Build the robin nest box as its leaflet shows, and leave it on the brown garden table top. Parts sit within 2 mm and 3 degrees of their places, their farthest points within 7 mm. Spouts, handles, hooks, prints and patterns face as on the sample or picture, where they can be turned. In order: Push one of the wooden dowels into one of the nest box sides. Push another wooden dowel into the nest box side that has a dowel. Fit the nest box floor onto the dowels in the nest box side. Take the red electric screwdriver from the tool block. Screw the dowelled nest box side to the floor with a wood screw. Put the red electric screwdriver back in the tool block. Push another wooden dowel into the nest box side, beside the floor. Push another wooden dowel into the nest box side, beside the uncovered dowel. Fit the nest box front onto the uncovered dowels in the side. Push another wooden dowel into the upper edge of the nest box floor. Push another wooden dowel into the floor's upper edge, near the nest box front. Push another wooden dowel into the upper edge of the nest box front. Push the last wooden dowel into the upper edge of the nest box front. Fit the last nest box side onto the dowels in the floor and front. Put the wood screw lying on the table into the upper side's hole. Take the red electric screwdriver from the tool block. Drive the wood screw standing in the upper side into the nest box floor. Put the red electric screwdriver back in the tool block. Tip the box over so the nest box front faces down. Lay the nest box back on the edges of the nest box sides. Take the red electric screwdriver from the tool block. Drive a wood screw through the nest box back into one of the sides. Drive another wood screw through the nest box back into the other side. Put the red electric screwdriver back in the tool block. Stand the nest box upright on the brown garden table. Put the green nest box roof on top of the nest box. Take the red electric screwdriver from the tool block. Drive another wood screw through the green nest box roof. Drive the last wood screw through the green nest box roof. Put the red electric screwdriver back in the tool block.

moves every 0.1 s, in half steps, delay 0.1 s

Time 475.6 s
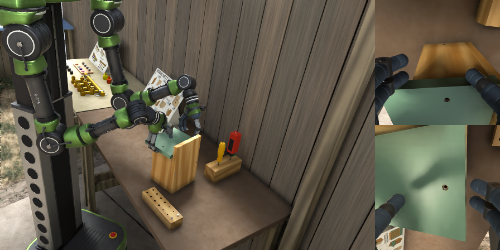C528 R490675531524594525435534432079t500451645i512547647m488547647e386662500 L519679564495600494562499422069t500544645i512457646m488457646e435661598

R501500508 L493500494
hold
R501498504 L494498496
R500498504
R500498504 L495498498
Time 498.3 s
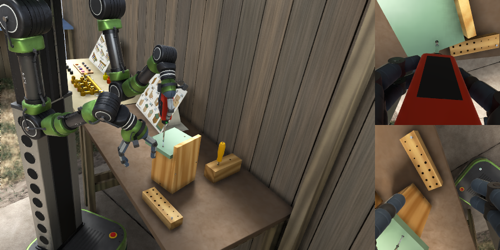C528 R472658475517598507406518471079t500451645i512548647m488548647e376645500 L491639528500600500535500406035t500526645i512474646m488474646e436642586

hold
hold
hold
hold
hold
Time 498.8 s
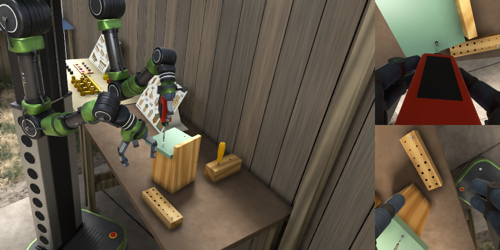C528 R471658475517598507406518471079t500451645i512548647m488548647e376645500 L491641528500600500535500406035t500526645i512474646m488474646e435642586

L496502501
hold
L496502501
L497508503
L497514503
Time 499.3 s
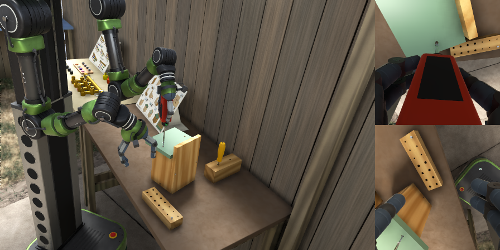C528 R471658475517598507406518471079t500451645i512548647m488548647e376645500 L491641528500600500535500406035t500526645i512474646m488474646e435642586

L498520505
L498524505
L498524505
L498524505t500461479i500532488m500532488
hold
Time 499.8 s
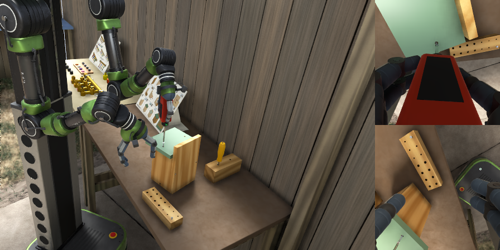C528 R471658475517598507406518471079t500451645i512548647m488548647e376645500 L491642528501600500535499406035t500526644i512474646m488474646e434642587

hold
Lt500461478i500533487m500533487
Lt500460477i500534486m500534486
hold
Lt500459477
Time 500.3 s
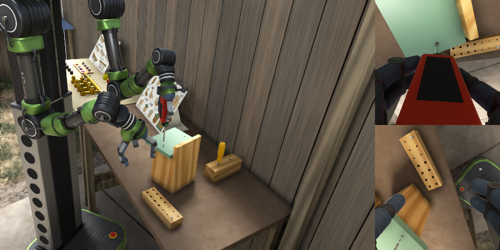C528 R471658475517598507406518471079t500451645i512548647m488548647e376645499 L491642529501600500535500406035t500525644i512474646m488474646e434642587

L499522503
L499524503
L497524503
L497526503
hold
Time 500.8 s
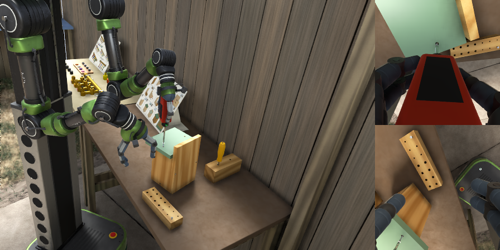C528 R471658475517598507406518471079t500451645i512548647m488548647e376645499 L491643529501600500535500407035t500525644i512474646m488474646e434642587

hold
L498526501
hold
hold
L499526503
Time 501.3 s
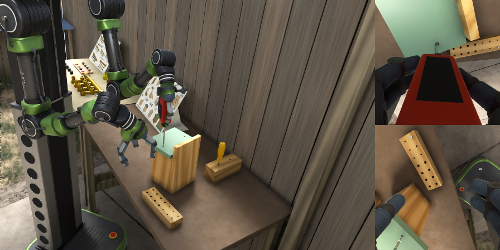C528 R471658475517598507406518471079t500451645i512548647m488548647e376645499 L491643529501600500536500407035t500525644i512473646m488474646e433643588

hold
hold
L499526503
hold
hold
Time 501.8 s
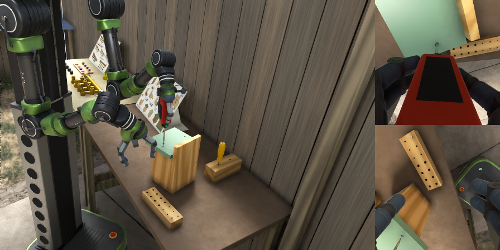C528 R471658475517598507406518471079t500451645i512548647m488548647e376645499 L491644529501600500536500407035t500525644i512473646m488474646e433643588

hold
hold
hold
hold
hold
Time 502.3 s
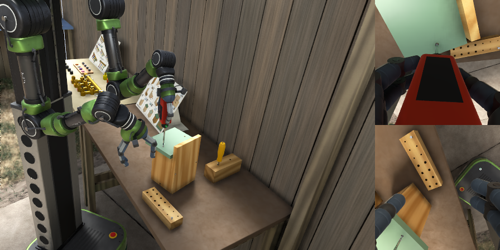C528 R471658475517598507406518471079t500451645i512548647m488548647e376645499 L491644529501600500536500407035t500525644i512473646m488474646e433643588

hold
hold
L496522501
L496524501
L496526501
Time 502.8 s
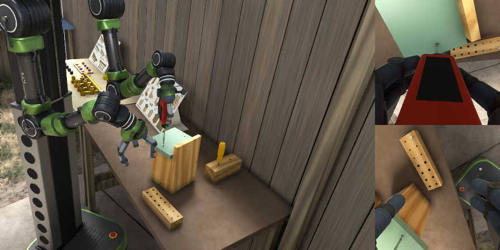C528 R471658475517598507406518471079t500451645i512548647m488548647e376645499 L491644529501600500536500407035t500525644i512473646m488474646e433643588

L497526503
L497526503
L499528503
hold
hold
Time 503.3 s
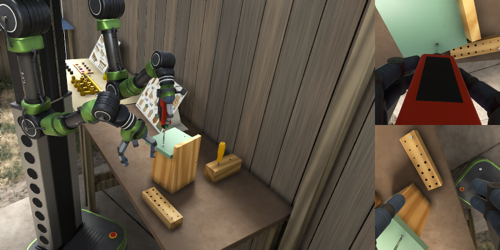C528 R471658475517598507406518471079t500451645i512548647m488548647e376645499 L491645529501600500536500407035t500525644i512473646m488474646e432643588

hold
L499528503
hold
hold
hold
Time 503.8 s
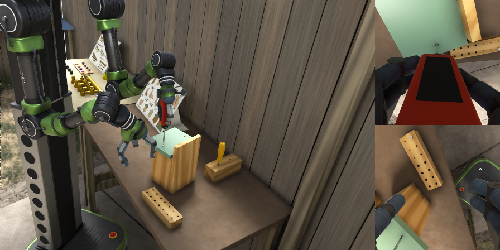C528 R471658475517598507406518471079t500451645i512548647m488548647e376645499 L491645528501600500536500407035t500525644i512473646m488474646e432643589

L497528503
hold
hold
hold
L499528503
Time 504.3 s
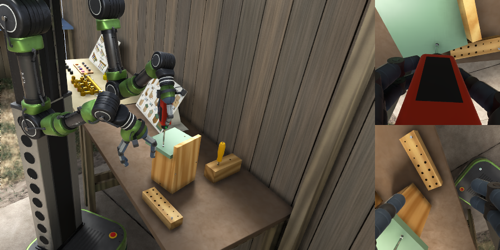C528 R471658475517598507406518471079t500451645i512548647m488548647e376645499 L491646529501600500536499407035t500525644i512473646m488474646e432643589

hold
hold
hold
hold
L499528503
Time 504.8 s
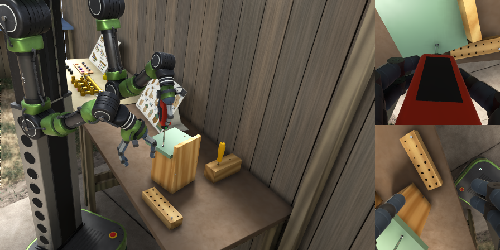C528 R471658475517598507406518471079t500451645i512548647m488548647e376645499 L491646529501600500536499407035t500525644i512473646m488474646e432643589

hold
hold
L497528503
hold
hold
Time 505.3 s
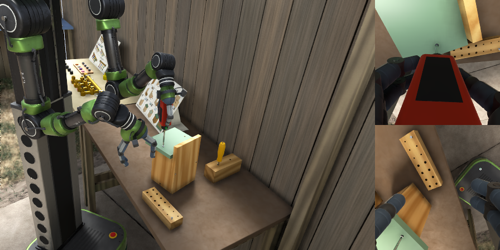C528 R471658475517598507406518471079t500451645i512548647m488548647e376645499 L491646529501600500537499407035t500525644i512473646m488474646e432643589

hold
hold
L498528501
hold
hold
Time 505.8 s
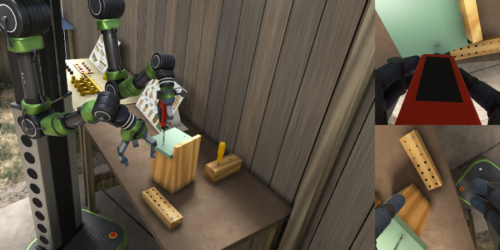C528 R471658475517598507406518471079t500451645i512548647m488548647e376645499 L491647529501600500537499407035t500525644i512473646m488474646e431643589

hold
hold
L499528503
hold
hold
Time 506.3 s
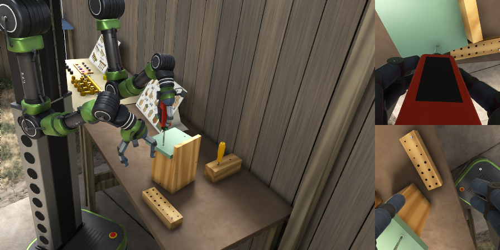C528 R471658475517598507406518471079t500451645i512548647m488548647e376645499 L491647528501600500537500407035t500525644i512473646m488474646e431643589

hold
hold
hold
L497528503
hold
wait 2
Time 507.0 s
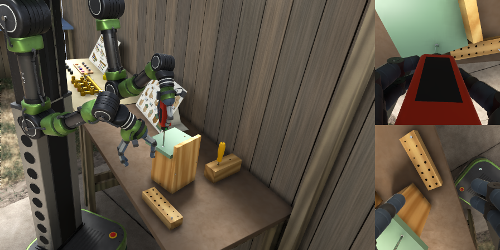C528 R471658475517598507406518471079t500451645i512548647m488548647e376645499 L491647529501600500537499407035t500525644i512473646m488474646e431643590

hold
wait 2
R486512503501500504500 L499504503501508502500
R469522508505500507500 L500480500
R449536512507502512500 L500454494499508503500
R437540514508502514500 L500432483494506502500
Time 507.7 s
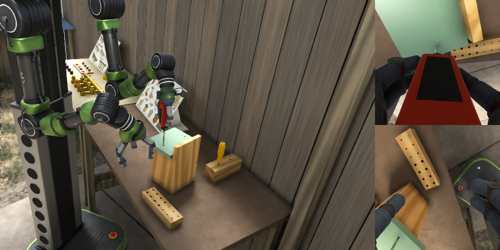C528 R469660476515599508406517472079t500451645i512548647m488548647e375646500 L491647528501600500536500407035t500525644i512473646m488474646e432643589

R435538515508502514500 L497440458484498502500
R443532514507500512500 L493472434477492501500
R463522510 L496514407475490497500
L498546387477492492500
R493506503 L506572377489498487500
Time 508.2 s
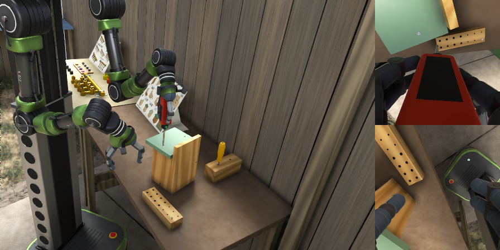C528 R459666478507599512404510473079t500451645i512548647m488548647e367645504 L491641518501599490538490408035t500525644i512473646m488474646e435642585

L511588375499508486500
L518596377509518484500
L522598380516524485500
L526596380517528489500
L530592379519532495500
